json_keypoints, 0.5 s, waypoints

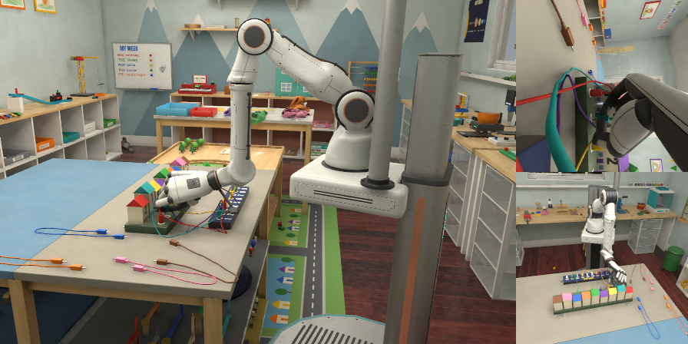R 607 222 807, 76 -16 -63, 39 89 25, 0, tips 24 51 154, 26 80 157, 9 65 88, -15 61 79, -31 59 72. Base. Camera -274 1303 1338, 43 -86 -28, -89 -45 2
{"arm": {"points": [515.8, 241.1, 882.3, 603.5, 213.3, 804.7, 611.3, 231.0, 809.7], "thumb": [23.9, 51.1, 154.3], "index": [26.3, 80.1, 156.8], "middle": [9.2, 64.7, 88.3], "ring": [-14.8, 61.5, 79.3], "little": [-31.4, 59.3, 72.2]}, "base": [0.0, 0.0, 0.000]}

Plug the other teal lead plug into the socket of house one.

{"arm": {"points": [513.5, 251.4, 886.2, 597.6, 215.3, 808.0, 606.4, 232.9, 811.9], "thumb": [25.0, 56.5, 152.2], "index": [27.3, 74.1, 153.8], "middle": [9.2, 63.6, 89.3], "ring": [-14.3, 61.1, 79.4], "little": [-30.2, 58.7, 72.3]}, "base": [-0.1, -0.1, 0.000]}
